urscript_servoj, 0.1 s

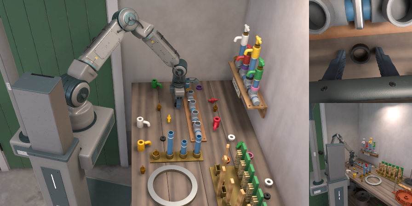R joints 20 58 -36 98 50 41 -9, 432 -382 777, 0 0 -100, -96 -29 0, 51. Torso joints 523. Base. Camera -893 -564 1898, 75 17 -64, 23 -97 1
servoj([0.3489, 1.0187, -0.6361, 1.7055, 0.8685, 0.7204, -0.1656])
rq_move(136)
set_torso([0.523])
set_base([0.000, 0.000, 0.0000])

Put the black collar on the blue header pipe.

rq_move(229)
set_base([0.000, 0.000, -0.0002])
